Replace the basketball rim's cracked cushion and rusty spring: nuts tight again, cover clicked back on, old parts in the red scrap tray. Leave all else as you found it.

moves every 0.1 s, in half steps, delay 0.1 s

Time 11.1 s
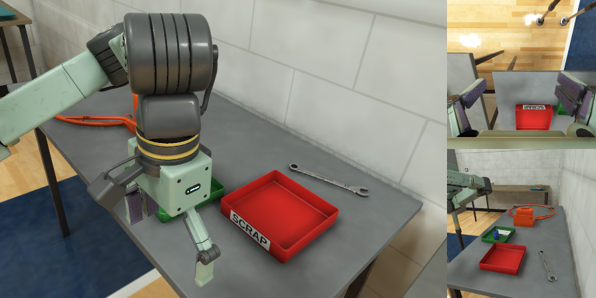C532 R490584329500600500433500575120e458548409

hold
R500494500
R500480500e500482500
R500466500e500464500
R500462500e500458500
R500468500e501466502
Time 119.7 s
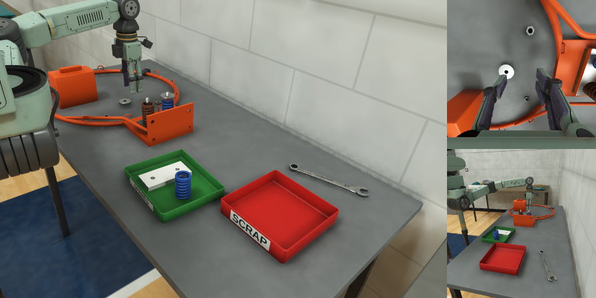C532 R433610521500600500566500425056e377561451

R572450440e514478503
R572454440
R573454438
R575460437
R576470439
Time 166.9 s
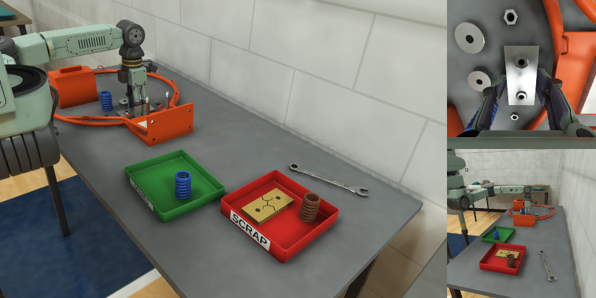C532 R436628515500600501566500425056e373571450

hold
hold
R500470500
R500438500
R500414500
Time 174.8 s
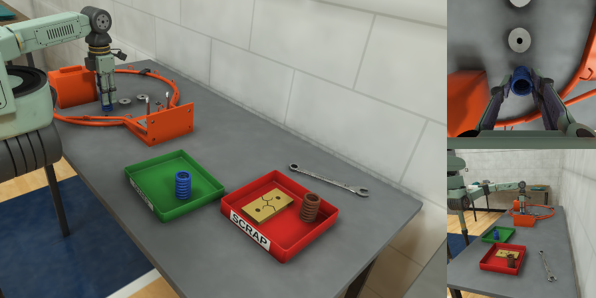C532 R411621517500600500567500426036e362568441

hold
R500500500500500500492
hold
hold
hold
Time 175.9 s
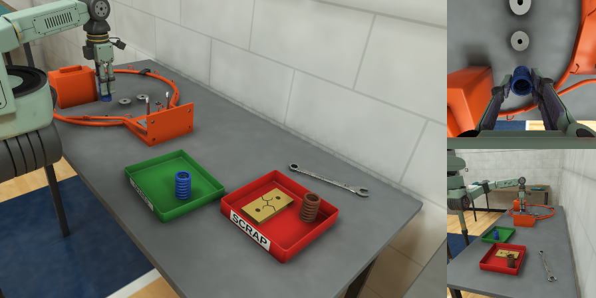C532 R411609517501600500567500426036e363562441

R556436478e525440502
R577452467e527452506
R590468461
R598474460
R598474460
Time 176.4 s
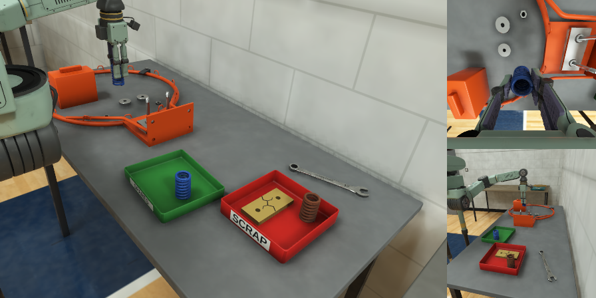C532 R427594510500600501567500426036e369550443

R596474461
R593474462500500500500
R596474461
R592478460
R573498468
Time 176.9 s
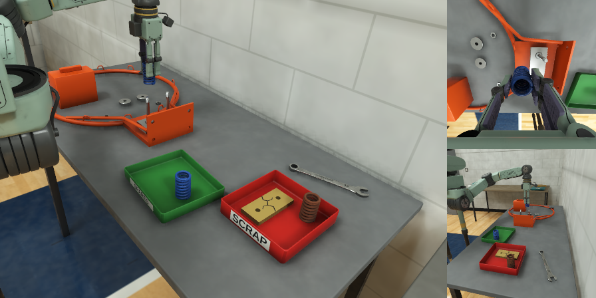C532 R454587499500600501567501426036e382544448

R551520478
R526522489
R506512498
R498504501
hold
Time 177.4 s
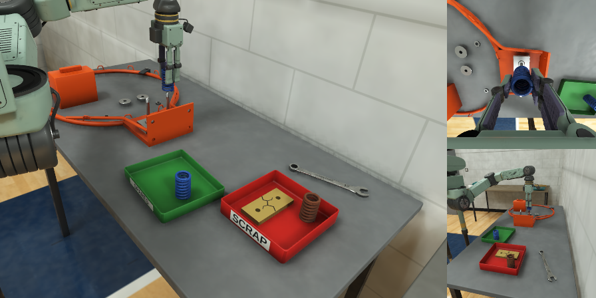C532 R466589494500600501567500426036e388544451

hold
R500530500
R500562500
R500576500
R500572500
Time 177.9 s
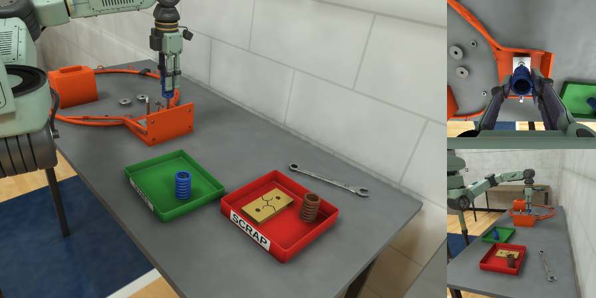C532 R466597494500600500567500426036e387548452

R498562501
R500548500500502500500
R500526500
R500510500500500500518
hold
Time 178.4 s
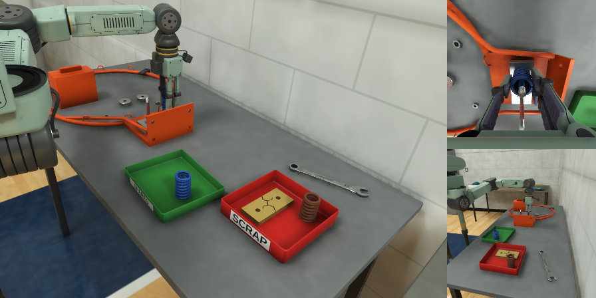C532 R466612494500600500566500425036e385555453

hold
hold
hold
hold
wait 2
R500474500
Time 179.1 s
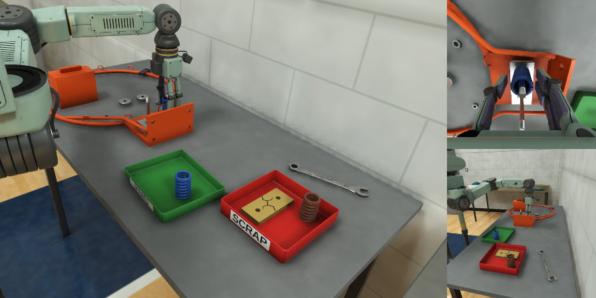C532 R466612494500600500567500425054e385555453

R500446500
R500432500
R501432493
R509446466
R517466434
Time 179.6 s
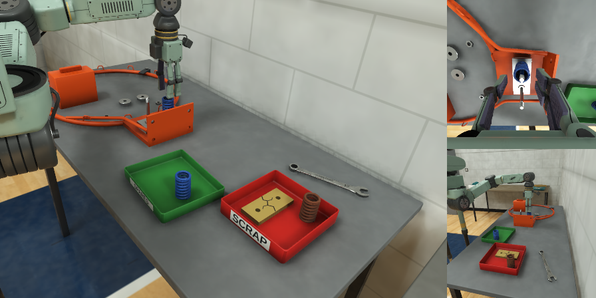C532 R466598494500600500566500425054e386548452

R520492411
R522512401
R525520396
R526520393
R525520396
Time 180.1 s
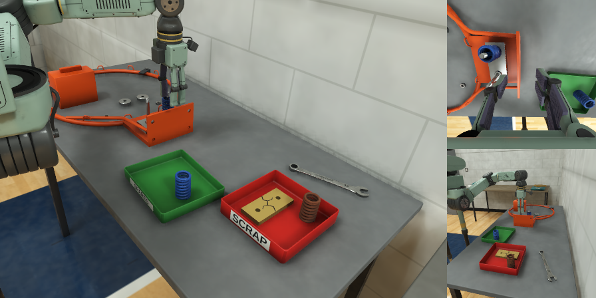C532 R472596470500600501567501425054e384543449

R526522393e514516513
R524522394e523532523
R525522396e530516520
R526520395
R525518396e550506520
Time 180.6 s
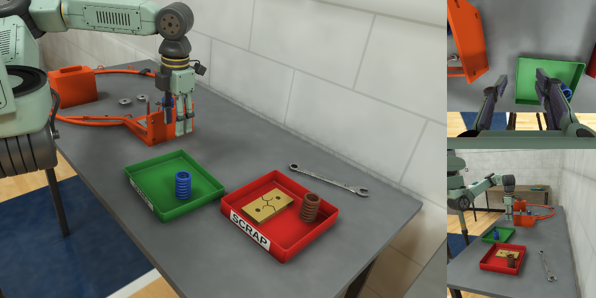C532 R479602441500600501567501425054e389545452

R524520394e559518527
R524520398e568506521
R521516412
R517514429
R509508461
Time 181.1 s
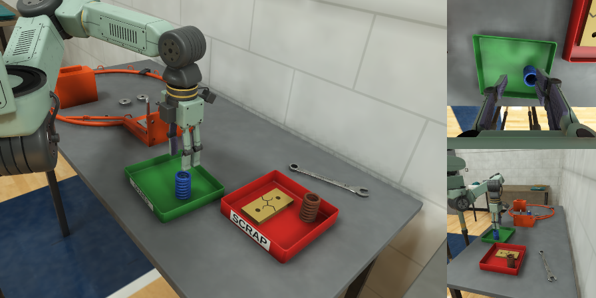C532 R485607413500600501567501425054e406545457

R504502489497500499500
hold
hold
R499526503
R498552505
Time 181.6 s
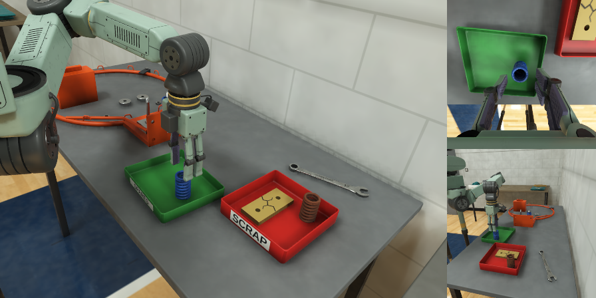C532 R486608408500600500567500425054e410544457

R498554505
R499540503
R500522500
hold
R500502500
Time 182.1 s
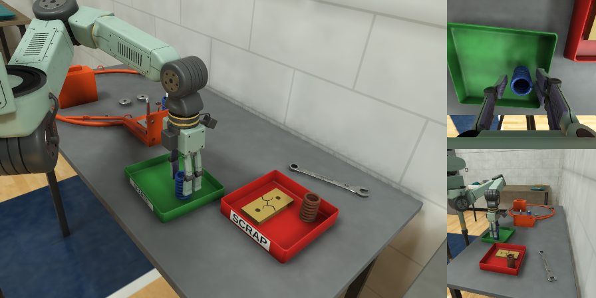C532 R486619409500600500567500425054e411548458

R500500500500500500477
hold
hold
hold
hold
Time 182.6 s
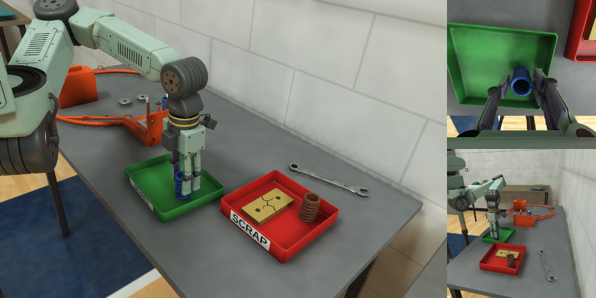C532 R486620409500600500567500425040e411548458

hold
hold
R500500500499500498492
hold
hold
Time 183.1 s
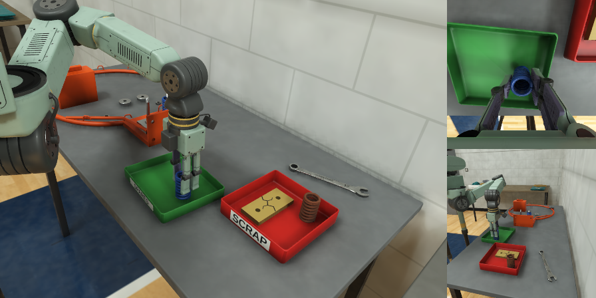C532 R486620409500600500567500425036e411548458

hold
hold
R500470500
R500438500
R500420500e494482492
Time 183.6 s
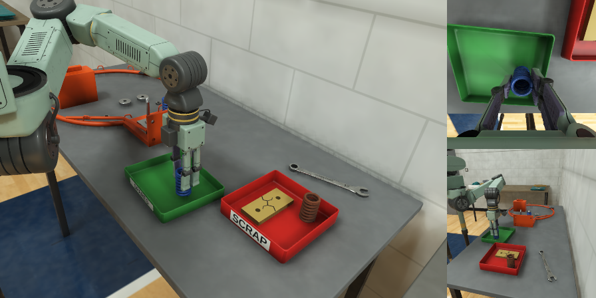C532 R486615409501600500567499425036e410547458

R500416504501500502500e497494499
R488428527
R476440554
R465460576
R459476587
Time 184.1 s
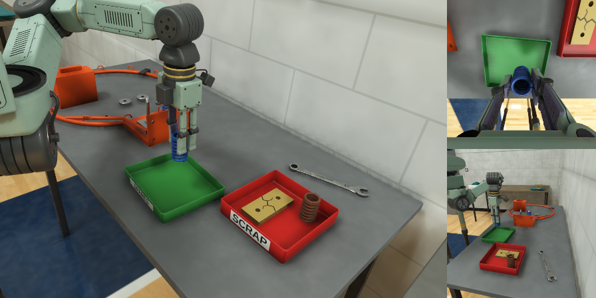C532 R482596417501600500566499425036e403545456

R458482594
R458482594
R459484592e442504477
R458484594e441478465
R458482594e452480469
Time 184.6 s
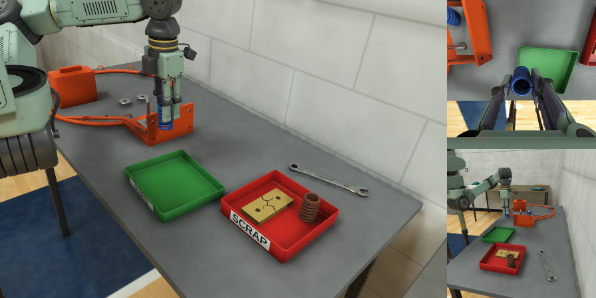C532 R471591443500600499566499425036e384551452

R459482592e466500482
R458484594e475504487
R459484592e478480479
R458482594e486476482
R462484588e492494492
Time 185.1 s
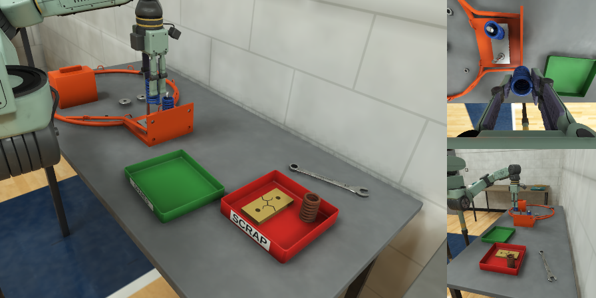C532 R459586469500600499567499425036e375547445

R469506570e496510502
R479526548e495518504
R491524524e497512503
R499512507
R502504499
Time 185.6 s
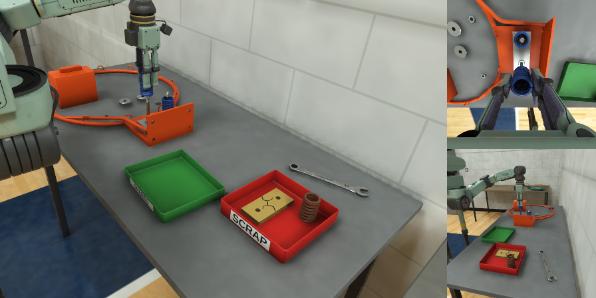C532 R452589483500600500567500425036e373549445

hold
hold
R500500500
R500504500
R500530500
R500560500
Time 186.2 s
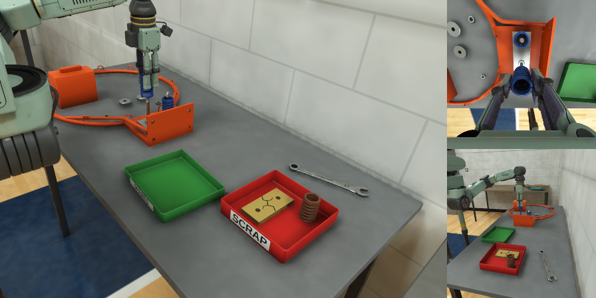C532 R453590482500600500567500425036e373550445

R500574500
R499572498
R499562498
R500546500
R502526499
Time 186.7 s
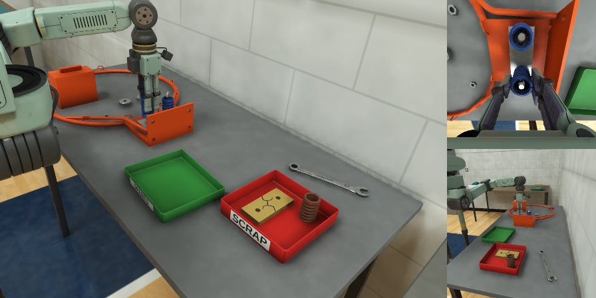C532 R452608482500600500567500425036e371558446

R500510500500500500518
hold
hold
hold
hold
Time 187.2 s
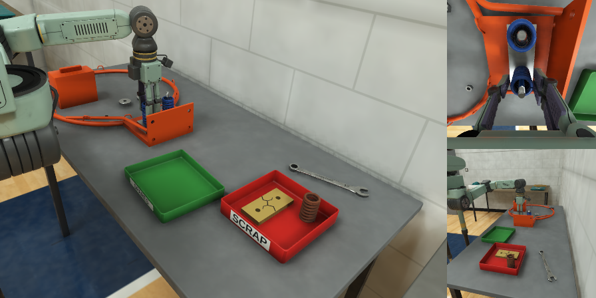C532 R453612482500600500567500425049e370560446

hold
hold
hold
R500474500
R500446500
R502432499
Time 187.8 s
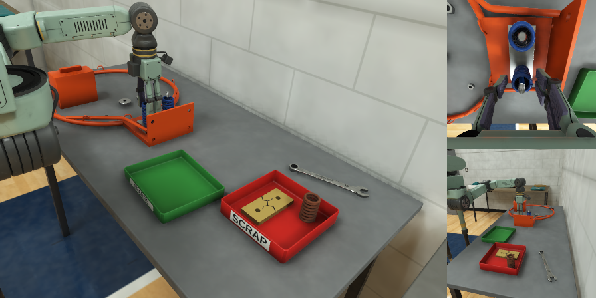C532 R452608482500600500567500425054e370559446

R497432503500500500503
R481448528500500500503
R467472554
R457500571
R450526581
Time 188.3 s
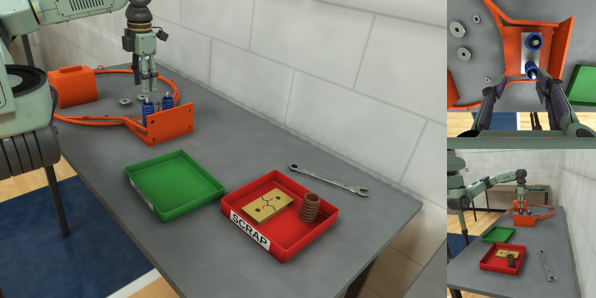C532 R448595490500600500566500425057e372552445

R450542581
R452548575
R450552576
R453552577
R455552576
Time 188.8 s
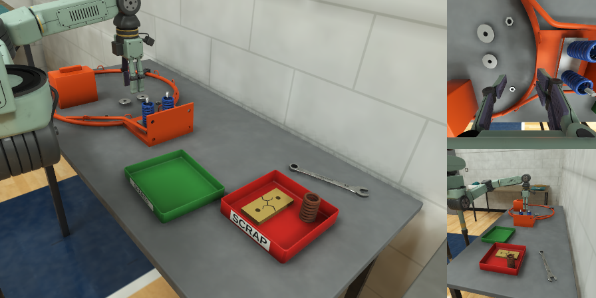C532 R434606512500600499567499425057e372559447

R454552574
R460544563
R468534551
R484520529
R498506510
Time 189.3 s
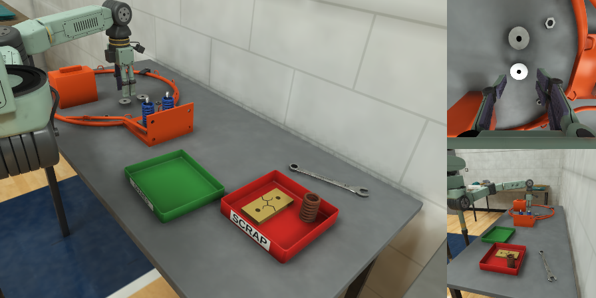C532 R423618528500600499567499425057e377566451

hold
hold
R500522500
R500544500
R499544498
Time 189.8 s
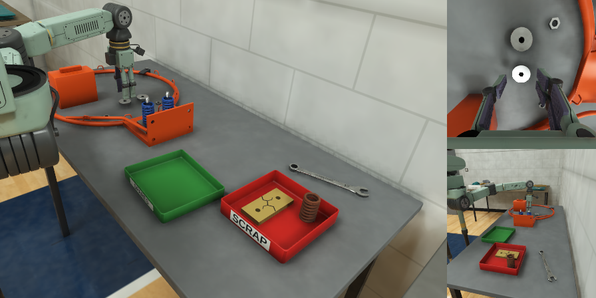C532 R423621529500600500567500425057e377567452

R500532500
R500516500
R500508500
hold
hold
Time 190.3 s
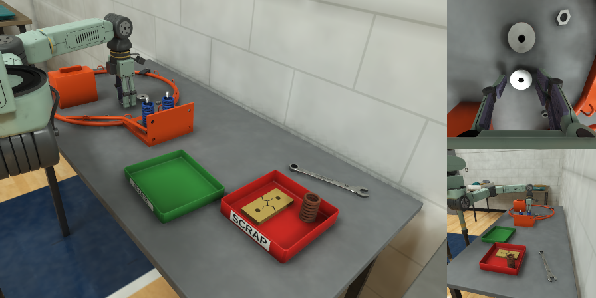C532 R423627529500600500567500425057e376570452

R500500500500500500479
hold
hold
hold
hold
hold
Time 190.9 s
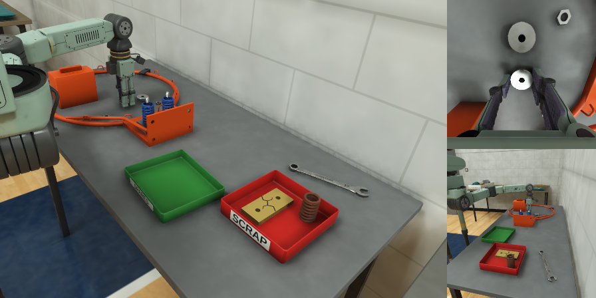C532 R423627529500600500567500425040e376570452

hold
R500500500500500500494
hold
hold
hold
hold
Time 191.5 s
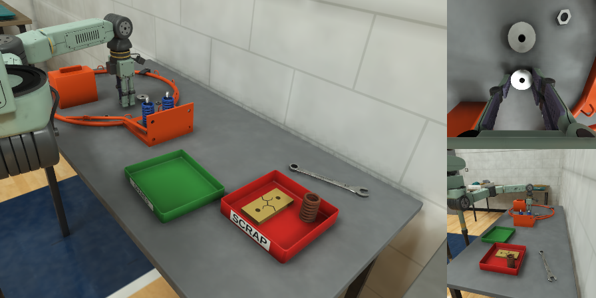C532 R423627529500600500567500425040e376570452

R500468500
R500436500
R500420500
R503416497
R516422476
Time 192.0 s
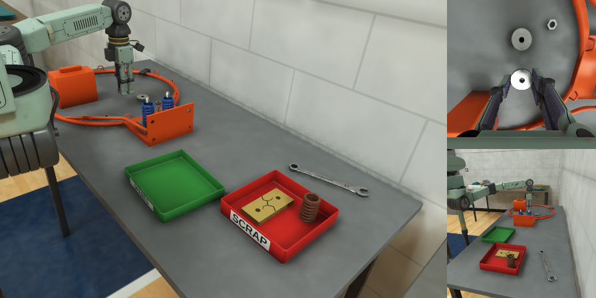C532 R423614529500600500567500425040e377565451

R529434452
R541452434e479482483
R549468422
R550476419
R551474417
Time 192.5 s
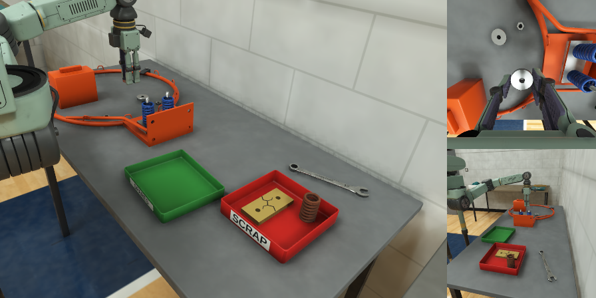C532 R433600513500600501566501425040e374557448

R553474416
R552476419
R550476419
R550478419
R540500437
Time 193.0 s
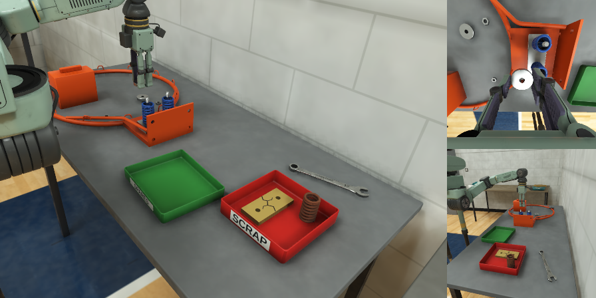C532 R447593490500600501566501425040e372552445

R528520455
R515524478
R504514494
hold
R500502500
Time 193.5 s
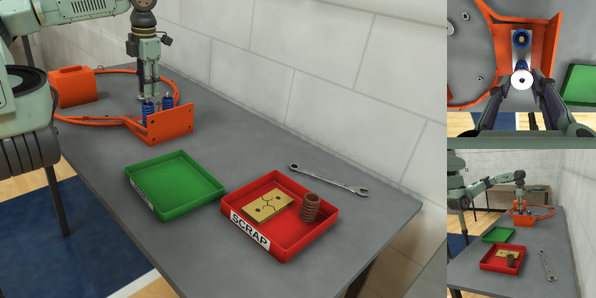C532 R453596482500600500567500425040e372552445

hold
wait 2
R501500502
R499502503
R498506501
R500508500
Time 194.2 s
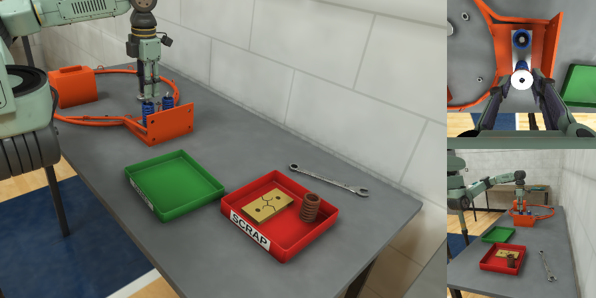C532 R452597483500600500567500425040e372552445

R500508500
R500508500
hold
hold
hold
R500516500
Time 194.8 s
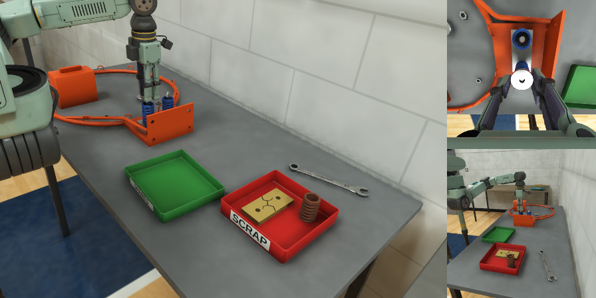C532 R453599483500600500567500425040e372553445

R500532500
R500524500
R500510500502500499516
hold
hold
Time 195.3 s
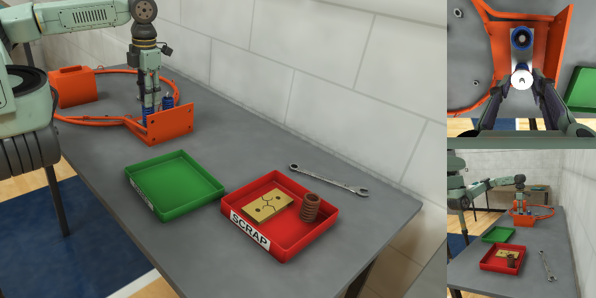C532 R453603483500600501566500425041e371555446

hold
hold
hold
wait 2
R500474500
R498450505
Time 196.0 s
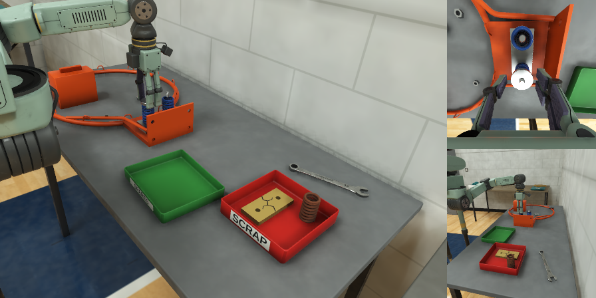C532 R452603483500600501567500425056e371556446

R491452534
R483474566
R476504586
R474528596
R473544599500500500500
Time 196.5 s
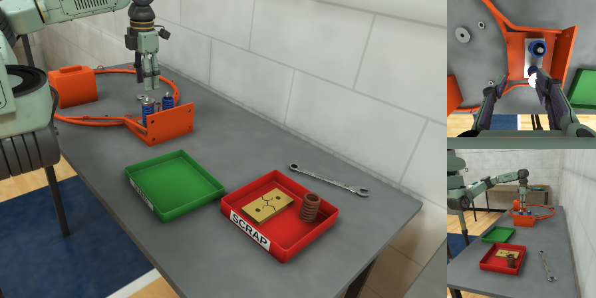C532 R449595495500600500567500425056e374553447

R472548597
R471550595
R474550596
R474550596
R474550596
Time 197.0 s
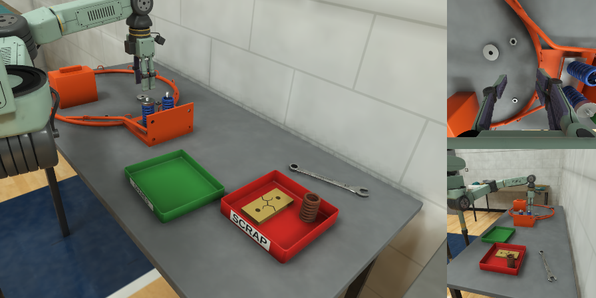C532 R441608521501600499567499425056e383560454

R479544581
R484534564
R491518534
R497506512
hold
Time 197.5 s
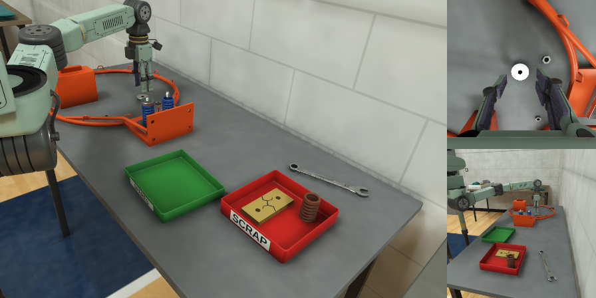C532 R436617540501600499567499425056e397566460

hold
R501524502
R501546502
R500546500
R500532500
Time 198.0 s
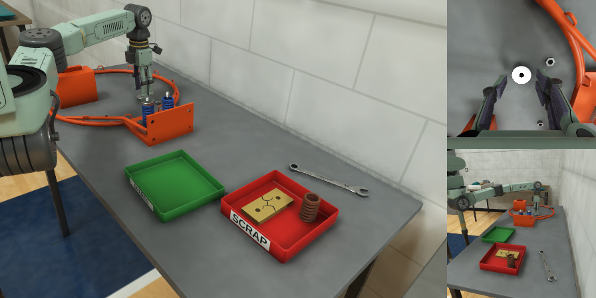C532 R436623541500600500567500425056e396568460

R500516500
R500506500
R500502500
hold
R500500500501502502480
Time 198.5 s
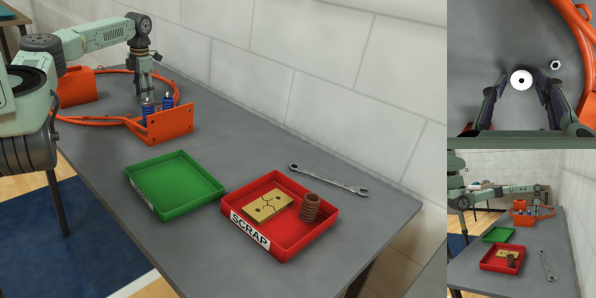C532 R436627541500600500567500425056e395570460

hold
R502500499500500500500
hold
R500500500
hold
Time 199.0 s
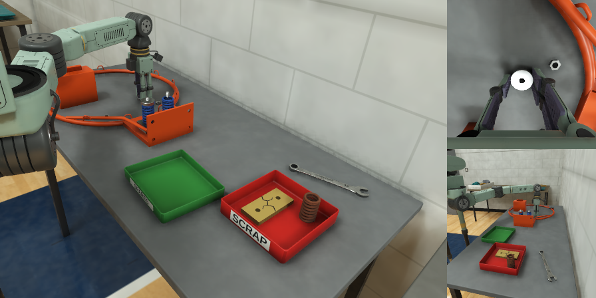C532 R436627541500600500566500425040e395570460

hold
R500500500500500500494
hold
hold
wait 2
R500468500
